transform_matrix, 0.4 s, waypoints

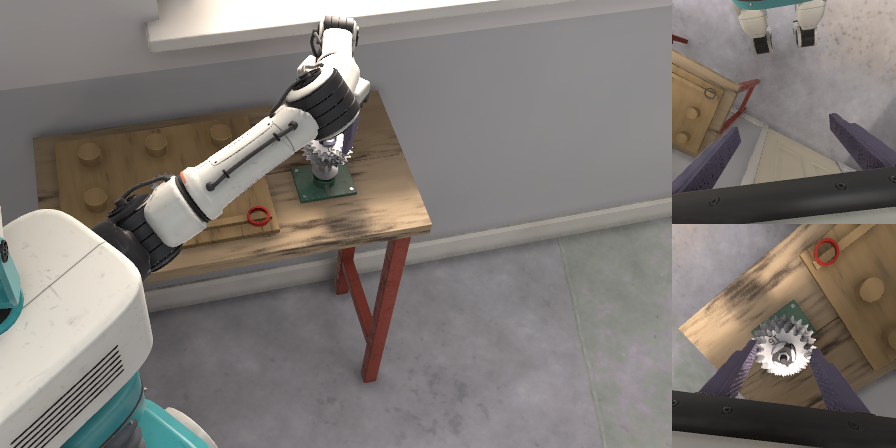R 97 -748 142, 0 0 -100, 99 13 0, 77. L 371 -37 395, 0 0 -100, 0 100 0, 128. Camera -546 210 1403, 32 -51 -80, -79 -61 7
right matrix: -0.133 0.991 0.000 0.097 0.991 0.133 0.000 -0.748 0.000 0.000 -1.000 0.142; gripper: 0.077
left matrix: -1.000 -0.001 0.001 0.371 -0.001 1.000 -0.001 -0.037 -0.001 -0.001 -1.000 0.395; gripper: 0.128

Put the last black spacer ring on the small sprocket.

right matrix: -0.133 0.991 -0.001 0.097 0.991 0.133 -0.002 -0.747 -0.001 -0.001 -1.000 0.169
left matrix: -1.000 -0.001 0.001 0.371 -0.001 1.000 0.000 -0.037 -0.001 0.000 -1.000 0.394
